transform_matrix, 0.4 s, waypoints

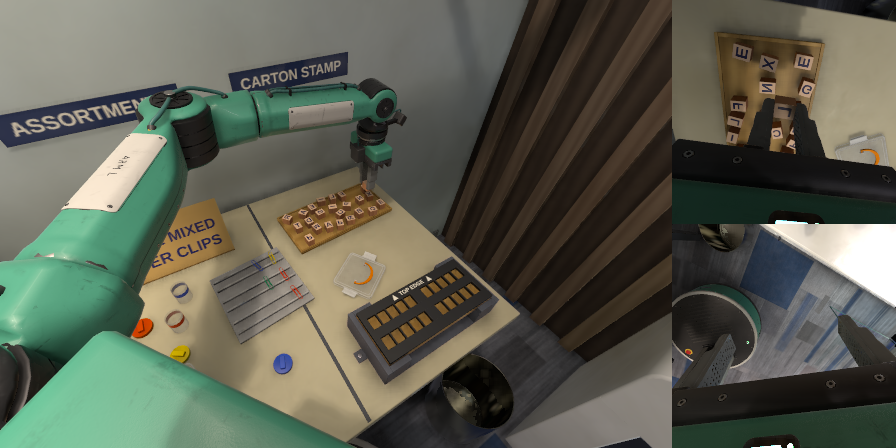R 346 -531 307, 0 0 -100, 0 -100 0, 110. L 723 178 97, 0 0 -100, -64 -76 0, 21. Base. Head 22 45. Camera 129 29 559, 65 26 -71, 37 -93 0
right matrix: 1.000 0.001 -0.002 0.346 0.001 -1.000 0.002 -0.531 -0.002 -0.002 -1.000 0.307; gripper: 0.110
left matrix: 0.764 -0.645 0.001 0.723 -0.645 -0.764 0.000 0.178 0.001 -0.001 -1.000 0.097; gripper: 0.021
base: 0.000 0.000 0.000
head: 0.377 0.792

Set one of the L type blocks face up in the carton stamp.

right matrix: 1.000 0.001 -0.001 0.346 0.001 -1.000 0.002 -0.531 -0.001 -0.002 -1.000 0.307
left matrix: 0.774 -0.634 0.003 0.638 -0.634 -0.774 -0.005 0.058 0.005 0.002 -1.000 0.122; gripper: 0.000
head: 0.374 0.792
